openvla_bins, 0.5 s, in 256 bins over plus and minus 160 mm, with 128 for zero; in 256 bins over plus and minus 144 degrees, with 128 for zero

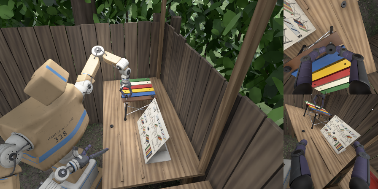R -258 312 1015, 54 -31 78, 81 -4 -58, 126, tips 0 -74 146, 0 74 147. L -129 8 1479, -1 80 60, -94 -21 27, 24, tips 0 21 146, 0 -20 146. Base. Camera 1151, 1 -80 -60

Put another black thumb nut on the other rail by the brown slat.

128 128 128 128 128 128 255 128 128 128 128 128 128 127 136 129 128 128 128 19 128 128 128 128 128 128 128 128 128
